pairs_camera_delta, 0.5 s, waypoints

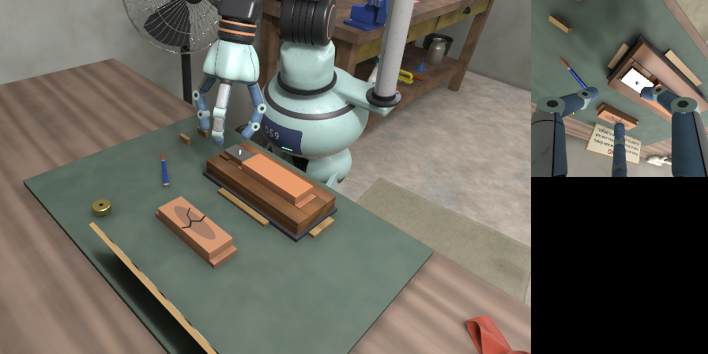R -73 -80 685, -17 91 38, 81 35 -47, 69, tips 0 -42 146, 37 22 147, -37 21 146. Base. Camera 468, 7 -79 -61

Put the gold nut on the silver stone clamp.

position x=-141 y=+45 z=-84 rotation rx=-0.5 ry=-18.5 rz=-1.4 grip=+1 thumb thumb_x=+0 thumb_y=+0 thumb_z=+0 index index_x=+0 index_y=+0 index_z=-1 middle middle_x=+0 middle_y=+0 middle_z=+0
